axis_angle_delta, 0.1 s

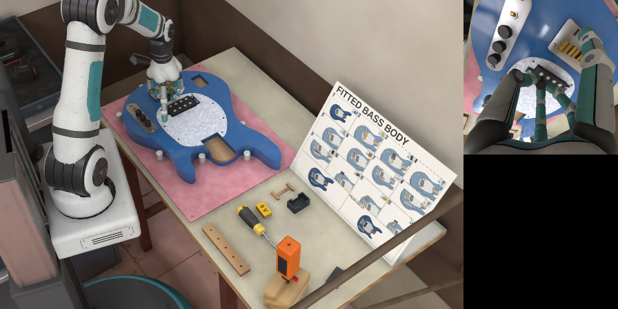R 364 406 100, 1 0 -100, 100 -5 1, 13, tips 0 -15 146, 90 -30 145, 9 12 146, -8 11 146, -100 -32 140. Base. Camera 119 -972 1354, 21 64 -74, 94 -33 -2

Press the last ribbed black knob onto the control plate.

position: -5.1 1.5 0.1; rotation: 0.01 0.04 1.00 13.5; gripper: 0.0; thumb: 0.0 1.1 -0.6; index: 0.0 0.0 0.0; middle: -0.6 -0.7 -0.5; ring: 0.6 -0.8 -0.5; little: 0.0 0.0 0.1
base: 0.0 0.0 0.0
